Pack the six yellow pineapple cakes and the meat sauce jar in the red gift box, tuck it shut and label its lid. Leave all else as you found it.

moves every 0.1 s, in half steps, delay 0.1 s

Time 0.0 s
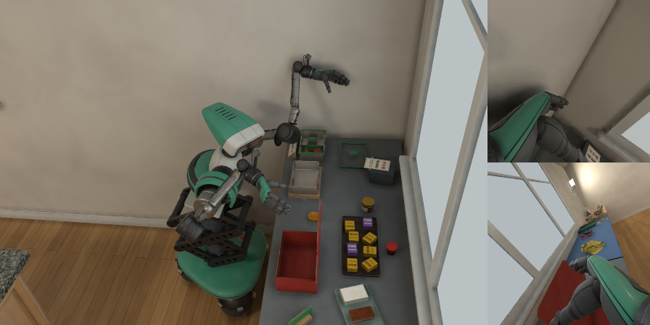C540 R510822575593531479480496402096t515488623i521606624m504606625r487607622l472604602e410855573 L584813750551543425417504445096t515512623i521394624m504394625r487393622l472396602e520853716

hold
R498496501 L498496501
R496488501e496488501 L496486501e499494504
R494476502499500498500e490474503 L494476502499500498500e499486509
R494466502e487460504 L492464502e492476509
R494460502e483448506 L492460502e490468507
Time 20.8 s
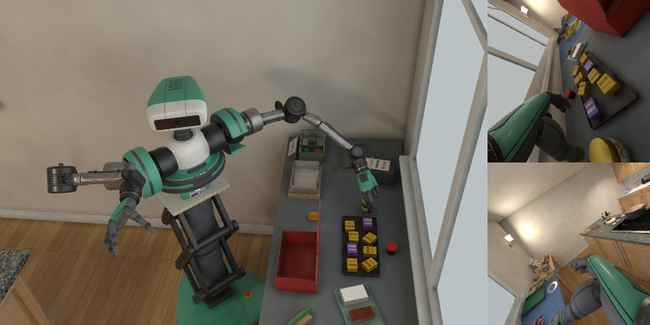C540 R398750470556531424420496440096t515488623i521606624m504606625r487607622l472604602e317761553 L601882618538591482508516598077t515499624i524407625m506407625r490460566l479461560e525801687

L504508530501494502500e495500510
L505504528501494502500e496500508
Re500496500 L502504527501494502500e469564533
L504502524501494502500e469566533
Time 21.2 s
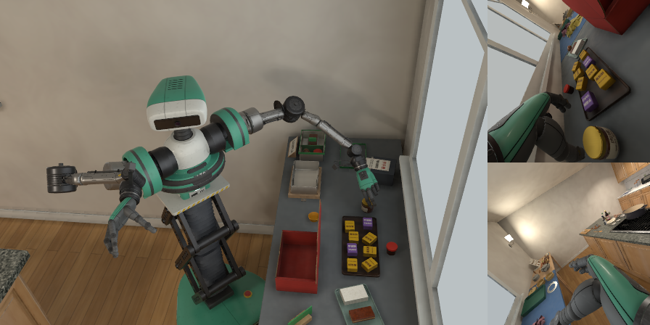C540 R398750470556531424420496440096t515488623i521606624m504606625r487607622l472604602e317761553 L602883624537592484504515599077t515500624i524407625m506407625r490460566l479461560e524801689

L506504538
L518496568502484499500
L523494579
L521490571
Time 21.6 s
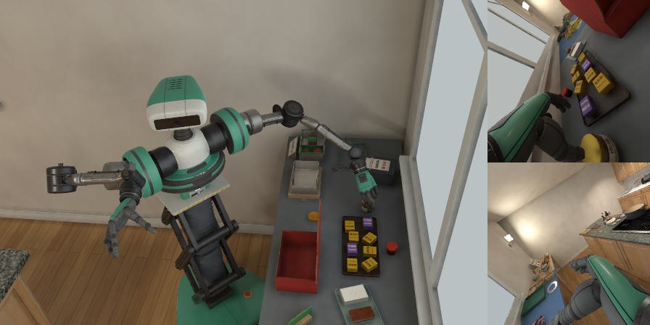C540 R398751469556531424420496440096t515488623i521606624m504606625r487607622l472604602e316761553 L601884624536592484503515599077t515499624i524407625m506407625r490460566l479461560e521809692

L513492540501492497500
hold
hold
hold
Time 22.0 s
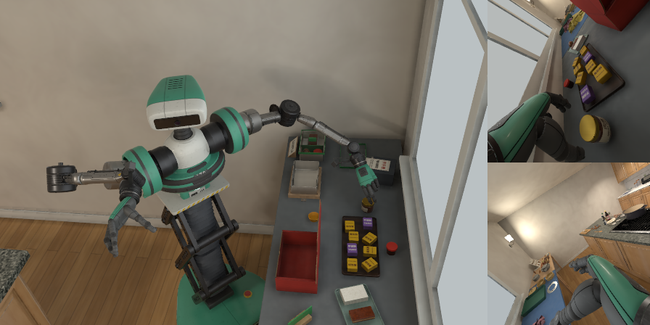C540 R398750470556531424420496440096t515488623i521606624m504606625r487607622l472604602e316761553 L603883630537592486500515599077t515499624i524407625m506407625r490460566l479461560e519809695

hold
hold
L492520507496500495500
L485540511494502489500e470558518
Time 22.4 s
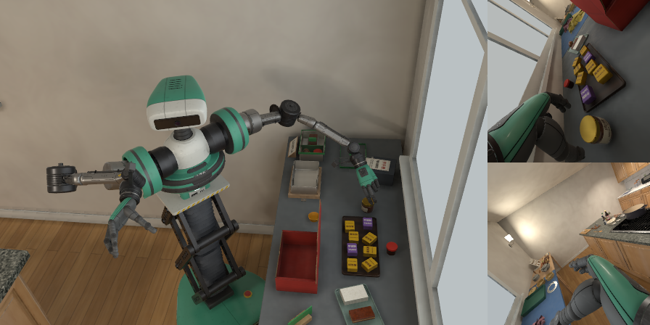C540 R398750470556531424420496440096t515488623i521606624m504606625r487607622l472604602e316761553 L603883629537592486500515599077t515499624i524407625m506407625r490460566l479461560e519809694

L485554511494502489500
L493548504496500493500t500497500i500502500m500503500
L496544501t500492500i500508500m500508500
L498538501t500488500i500512500m500512500
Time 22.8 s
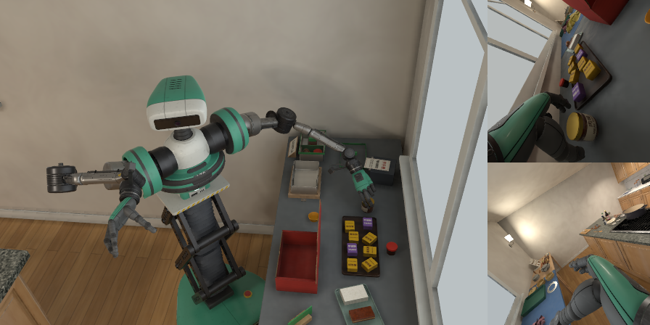C540 R398750470556531424420496440096t515488623i521606624m504606625r487607622l472604602e316761553 L600894631543589483501519598071t515496624i524410625m506410625r490460566l479461560e514822696

L500524500t500488500i500512500m500512500
Lt500489500i500511500m500511500
Lt500501500i500499500m501500500
Lt500494500i499500500m500501499r500500498l500500498
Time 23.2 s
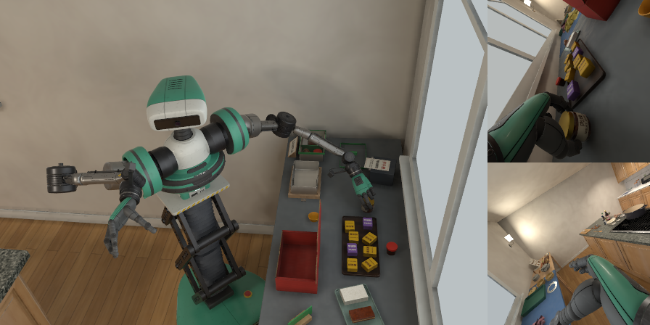C540 R398750470556531424420496440096t515488623i521606624m504606625r487607622l472604602e316761553 L601897631543589483501519598052t515488625i524421626m506420626r490460566l479461560e514824694

Lt501486498i499503499m500504498r500500497l501500497
Lt501484498i499506499m500506498r500500497
Lt501483497i500510499m500511498r500500497l501499497
Li499511499m500512498r500500497
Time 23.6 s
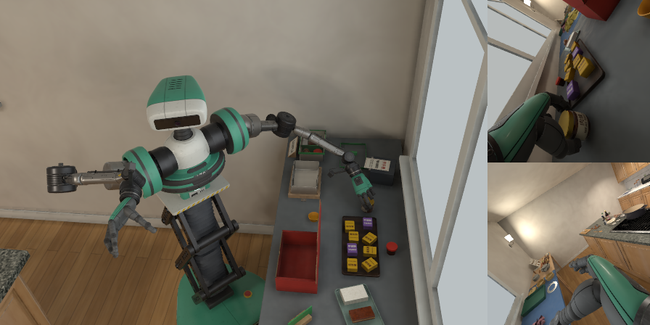C540 R398750470556531424420496440096t515488623i521606624m504606625r487607622l472604602e316761553 L601897631543589483501519598050t515485624i524420625m506419625r490460562l479461556e514824694

Li499511499r500500497l500500498
L500486500i499509499r500500497l500500498
L500464500l500500498
L487444500498500501500t501482497m500509498r500499497l500499498
L464440499
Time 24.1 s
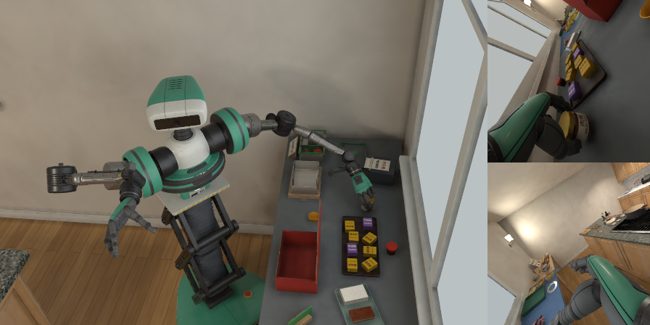C540 R398750470556531424420496440096t515488623i521606624m504606625r487607622l472604602e317761553 L601893631543589483501519598049t515486624i524422625m506422625r490460559l479460553e513820697

L437446499496500499500
L409456498494502500500m500508499r499499499l500499499e432504564
L391466502492502502500e411530562
L386470497491504505500e403540552
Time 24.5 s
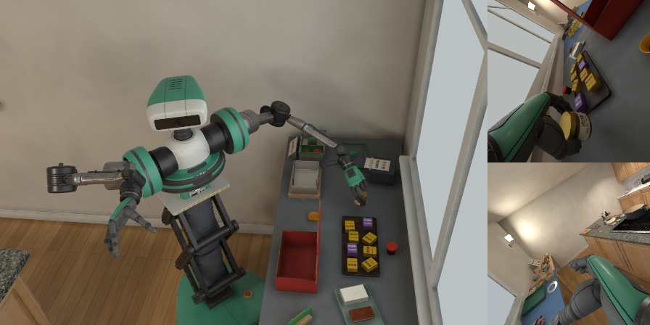C540 R398750470556531424420496440096t515488623i521606624m504606625r487607622l472604602e316761553 L586884631542588480502522598049t515486624i524421625m506421625r490459557l478459552e501819710

L386474491490508507500r500499499l500499499e404550535
L387474482489512510500e407558519
L388474473490514514500e413564505
L390474466488516516500e424562493
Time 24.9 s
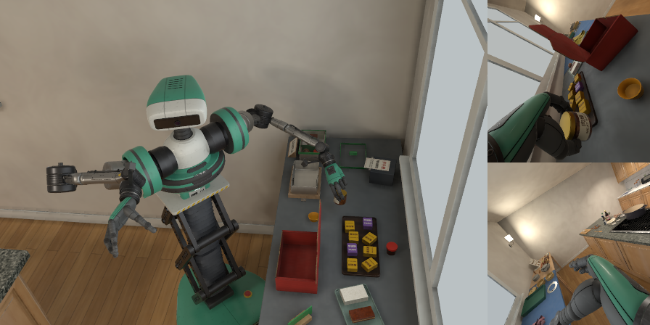C540 R398750470556531424420496440096t515488623i521606624m504606625r487607622l472604602e316761553 L563878629537589472506528596049t515486624i524421625m506421625r490458556l478458551e482829715

L394474459489518518500e443546491
L398474451492518520500e458536488
L401476440494516519500e475524489
L409478426497510518500
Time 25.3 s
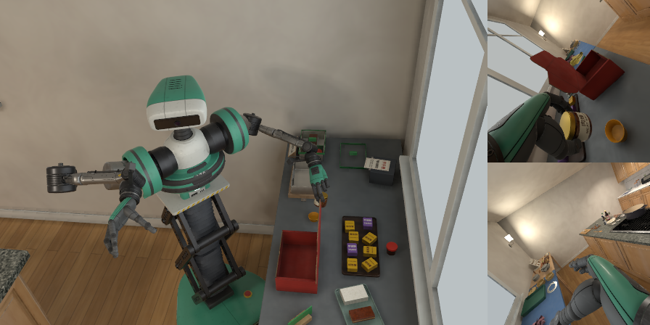C540 R398750470556531424420496440096t515488623i521606624m504606625r487607622l472604602e316761553 L544873622525590464512534593049t515486624i524421625m506421625r490458556l478458551e474835714

L420480415501502515500
L434484401505494509500
L446488391507488502500e564504477
L458492383510480497500e573528451
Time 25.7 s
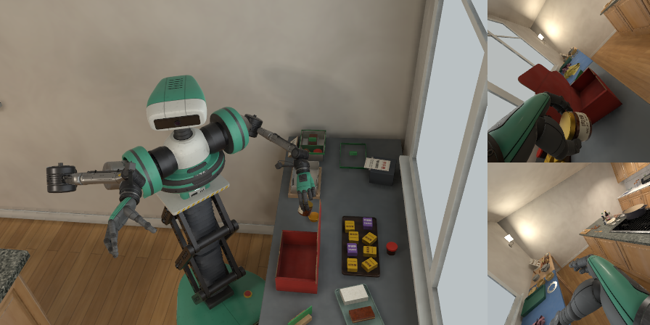C540 R398750470556531423420496440096t515488623i521606624m504606625r487607622l472604602e316761553 L526870603516593466509533594049t515486624i524421625m506421625r490458556l478458551e481836712

L471498383510474493500e561558423
L483502390511468488500e543578400
L491510402512466486500e520586386
L499518418512464484500
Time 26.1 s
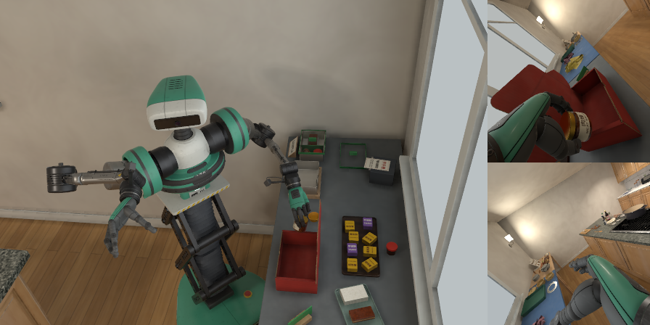C540 R398750470556531423420496440096t515488623i521606624m504606625r487607622l472604602e316761553 L521870584525594475496527596049t515486624i524421625m506421625r490458556l478458551e489845699

L504526436512464484500
L511534455512464484500
L513542468512468484500
L512546484508476487500
